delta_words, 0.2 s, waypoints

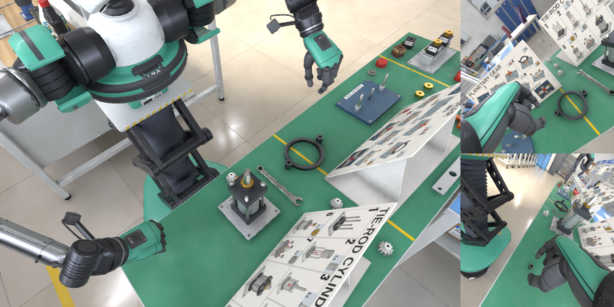R -255 687 248, -10 99 12, 76 0 65, 21, tips 15 21 124, 15 72 125, 6 43 74, -10 40 66, -21 39 59. L 193 521 607, 1 100 -1, -58 1 81, 11, tips 15 -28 124, 15 -65 125, 6 -43 74, -10 -40 66, -22 -39 59. Base. Camera 733, -6 80 60, 100 8 0

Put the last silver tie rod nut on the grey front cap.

R right 2 down 5 away 1 cw 8 close 7t501505500i500496500m500500500r500500500l500500500 L right 0t500500500i500500500m500500499r500500500l500500500
